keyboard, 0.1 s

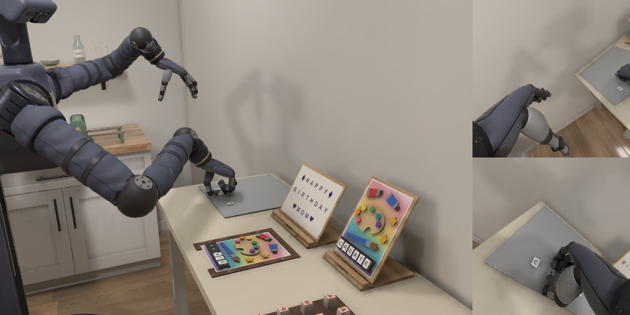R -62 492 1220, 0 100 0, 94 0 35, 6, tips 17 31 106, 18 60 108, 6 43 74, -10 40 65, -21 39 59. L -208 215 1455, 0 100 0, -95 0 -30, 96, tips 15 12 123, 21 -106 124, 4 -106 125, -13 -107 122, -28 -104 102. Camera 495, -1 29 96, 100 4 0

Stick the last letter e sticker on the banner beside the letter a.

R> x6 little 1 0 -1
